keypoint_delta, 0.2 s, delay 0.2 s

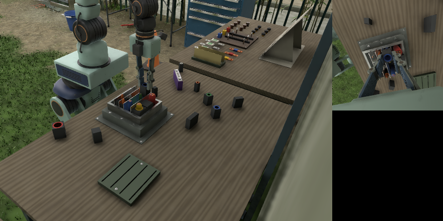R -56 509 852, 1 100 0, 82 -1 -57, 29. Base. Camera 660, 3 60 80, 100 -5 0

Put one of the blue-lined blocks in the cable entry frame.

R500510500523500484476500516 B500500500
